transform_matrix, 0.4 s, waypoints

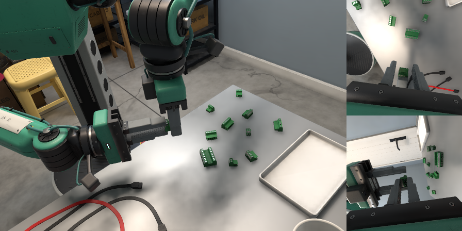R 547 440 114, -19 98 0, -1 0 -100, 14. L 541 468 118, -1 0 -100, 99 16 -1, 35. Camera 939 515 473, -76 -9 -64, -2 99 -12
right matrix: 0.982 -0.007 -0.190 0.547 0.190 0.003 0.982 0.440 -0.007 -1.000 0.005 0.114; gripper: 0.014
left matrix: -0.159 0.987 -0.010 0.541 0.987 0.159 -0.003 0.468 -0.001 -0.010 -1.000 0.118; gripper: 0.035

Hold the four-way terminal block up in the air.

right matrix: 0.981 -0.007 -0.195 0.547 0.195 0.001 0.981 0.432 -0.007 -1.000 0.002 0.114; gripper: 0.000
left matrix: -0.163 0.987 -0.009 0.541 0.987 0.163 -0.003 0.488 -0.001 -0.009 -1.000 0.113
